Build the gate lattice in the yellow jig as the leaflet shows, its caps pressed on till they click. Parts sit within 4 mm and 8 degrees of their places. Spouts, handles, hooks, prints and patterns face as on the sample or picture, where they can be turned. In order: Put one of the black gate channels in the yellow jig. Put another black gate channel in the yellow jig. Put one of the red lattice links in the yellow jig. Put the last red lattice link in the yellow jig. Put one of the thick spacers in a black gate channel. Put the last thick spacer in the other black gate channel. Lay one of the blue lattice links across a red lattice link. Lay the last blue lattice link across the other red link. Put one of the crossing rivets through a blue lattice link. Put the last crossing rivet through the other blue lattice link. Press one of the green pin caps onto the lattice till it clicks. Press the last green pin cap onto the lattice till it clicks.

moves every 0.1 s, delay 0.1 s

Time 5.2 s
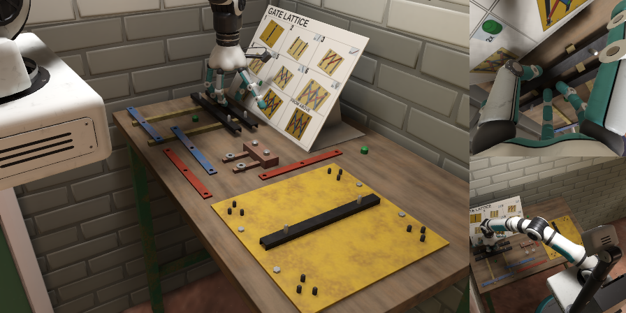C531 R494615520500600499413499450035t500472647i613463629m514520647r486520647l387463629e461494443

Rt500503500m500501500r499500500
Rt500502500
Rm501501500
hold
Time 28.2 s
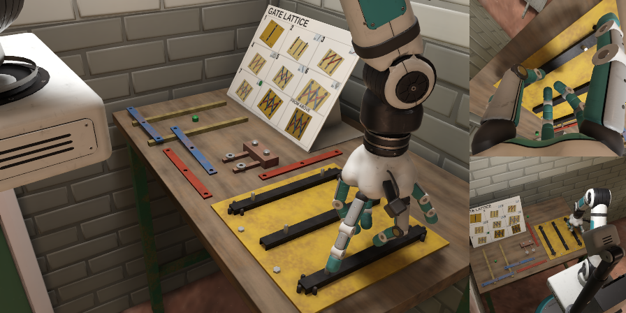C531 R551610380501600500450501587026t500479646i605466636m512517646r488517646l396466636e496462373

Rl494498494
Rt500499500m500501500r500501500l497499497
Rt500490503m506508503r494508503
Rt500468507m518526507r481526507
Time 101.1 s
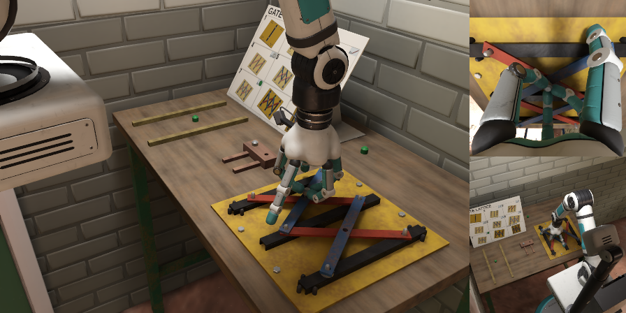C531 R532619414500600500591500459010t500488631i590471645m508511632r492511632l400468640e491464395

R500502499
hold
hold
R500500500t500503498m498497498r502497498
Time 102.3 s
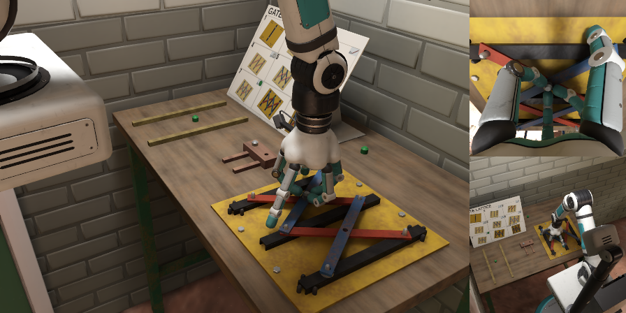C531 R532620414500600500591500459018t500483631i590471645m511514631r490514631l400468640e492465395

R500496499t500497501i517494489m501502501r498502501l491497493
R500487500t500498501i514495490m501501501l493498494
R497479507500501500500i511497492l495498495
R491475520500503500500i506498495l496498496
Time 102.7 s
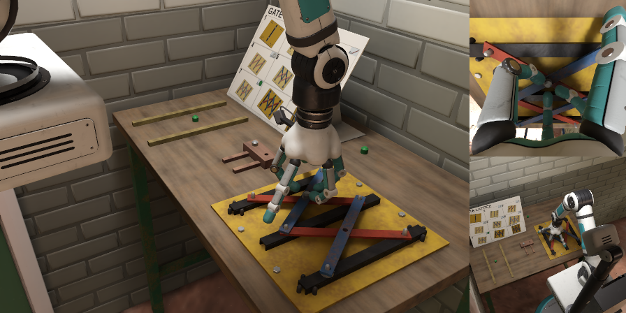C531 R532616415500600500591500458026t500479632i608465633m512517632r488517632l391465633e491464395

R485479532500505500500
R481487542500507500500i501500499l497499498
R480495547500508500500i501500499l496499496
R480498548500508500500l498500498
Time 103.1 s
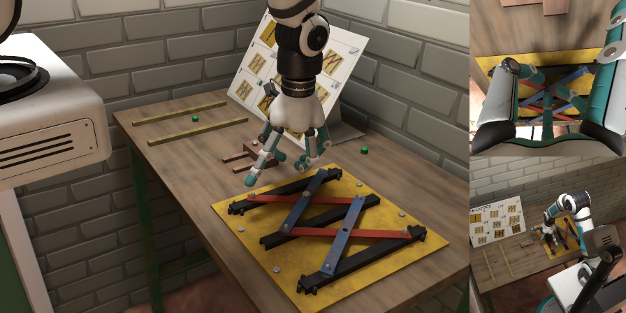C531 R525609430501600499587499451026t500479632i612464630m513517633r488517632l389464631e483458400

R479499548501509500500
R479499548501509500500l499500499
R480501547501508500500
R480505546501508500500
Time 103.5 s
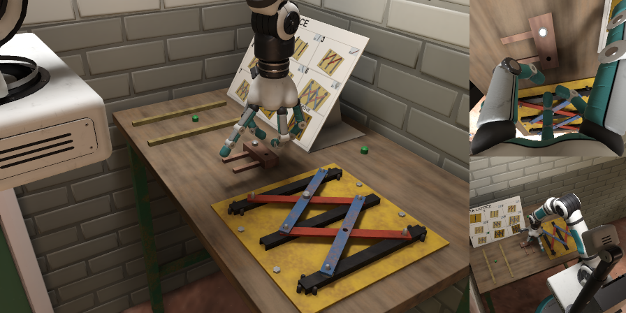C531 R516609452501600499580499440026t500479632i612464629m513517633r488517632l387464629e477461411

R483509539501507500500
R489515524500505501500
R495515511
hold
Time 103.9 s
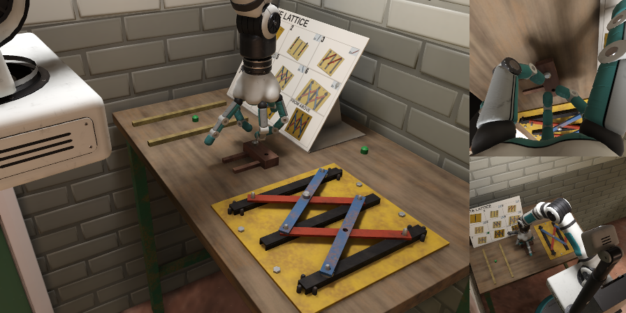C531 R510615466500600499574499433026t500478632i612464629m513517633r488517632l387464629e473467421

hold
hold
R500499499
R500503499501500500500
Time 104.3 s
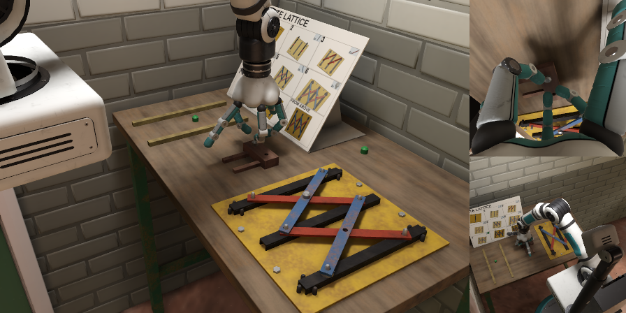C531 R510616467500600499574499433026t500478632i612464629m513517633r488517632l387464629e474469422

R500510498
R500513497501500499500
R500512497
R500507498
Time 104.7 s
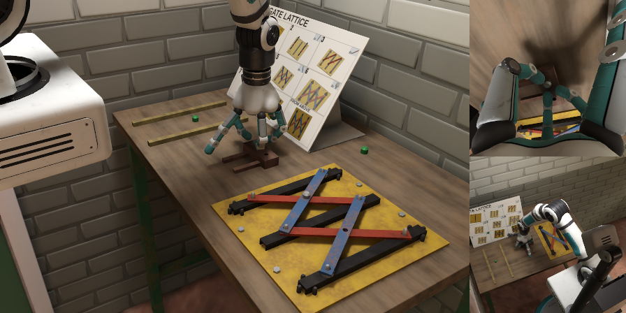C531 R510621466501600500574500433026t500478632i612464629m513517633r488517632l387464629e475472423

R500502499
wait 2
Rt500503500m498498500r502498500
Rt500505500m497496500r503497500
hold
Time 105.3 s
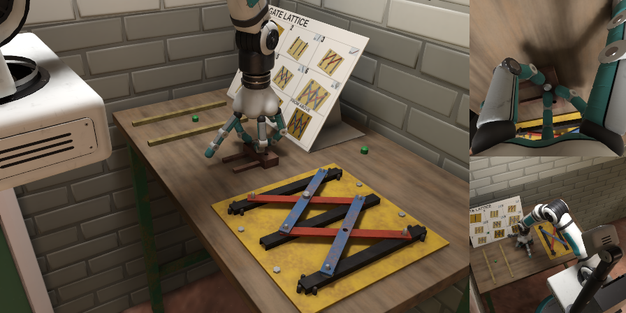C531 R510621466501600501574500433022t500481632i612464629m511516632r489516632l387464629e475472423

Rt500504500m497496500r502496500
Rt500504500m497496500r502496500
Rt500504500m497496500r502496500
Rt500504500m497496500r503496500
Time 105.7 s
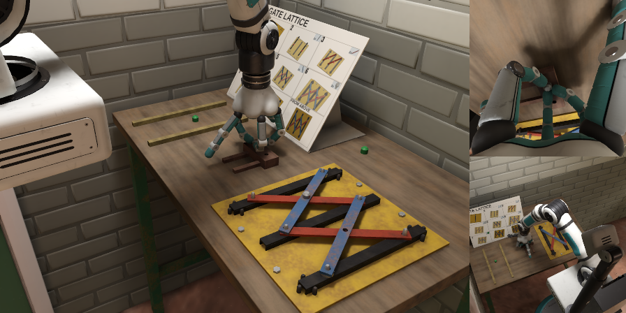C531 R510621466501600501574500433012t500486633i612464629m508511633r491511633l387464629e475472423

Rt500501499m500499499r501500499
Rt500503497i497501503m498497497r502498497l504501503
Rt500506494i494502505m497495495r504495495l506502505
R500497499t500507494m496495495l506502505
R500490499i494502505m496495496l506502505
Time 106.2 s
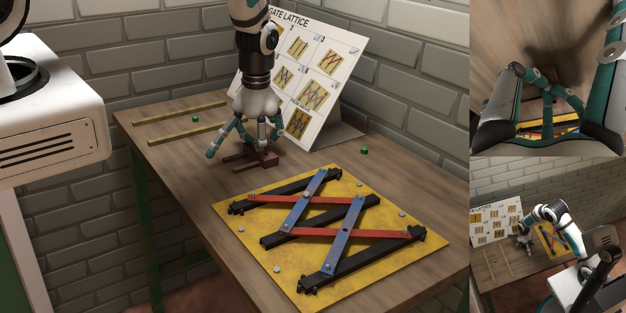C531 R510622466501600500574500433011t500486632i610464631m508511632r492511632l390464631e475472424

R500483497t500506496i494502505l506502505
R501478494i494502505l506502504
R506477485500501501500i494502504l506502504
R513478472500503500500i494502504l506502504
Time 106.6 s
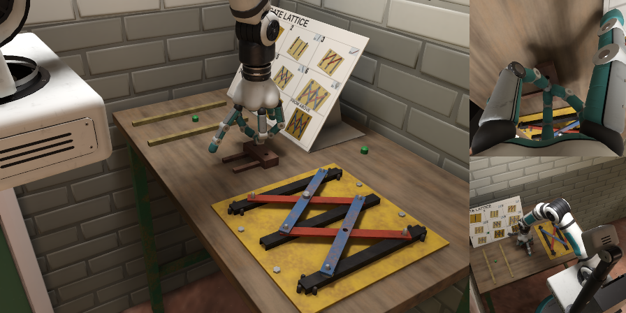C531 R511614465501600501574500433010t500487631i602467638m508510632r492511631l398467637e474466419

R518484459500505500500i494502504l507502504
R521491453500506500500i493502504r503495496l506502504
R522496452500506500500l506502504
R521499452500506500500l505502503
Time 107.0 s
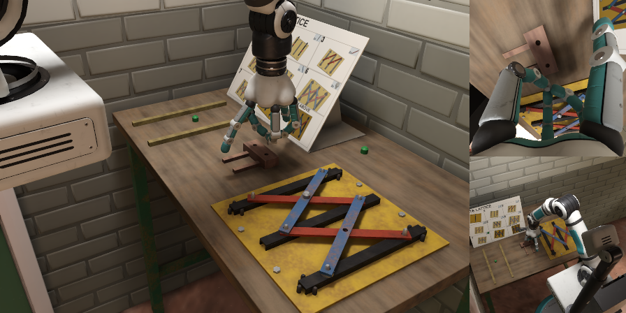C531 R519609447501600501569500427010t500487631i595469643m508510632r492511631l405469642e478460408

R521499452500506500500i497501501l506502503
R522499451499505500500
R522499451499505500500i497501501
R522499452500506500500
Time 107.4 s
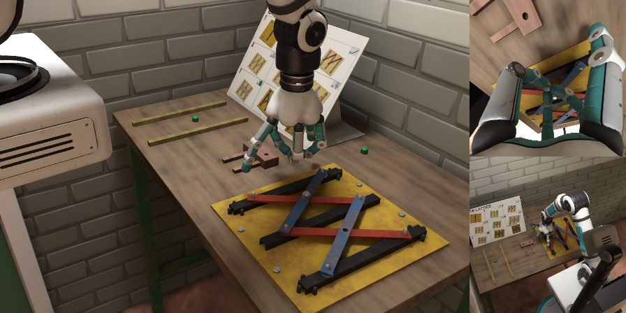C531 R527609429500600501563500422010t500487631i591470644m508510632r492511631l410471645e483458400

R521499452500506500500
R521500451499506499500
R521501452499506499500
R521502453500506500500
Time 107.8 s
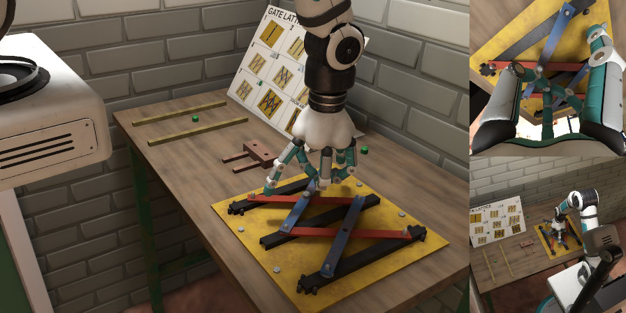C531 R538609406501600501555500416010t500487631i590471645m507510632r492511631l411471645e490458386

R518506460500505500500
R512512472
R506512485499501500500
R502506494
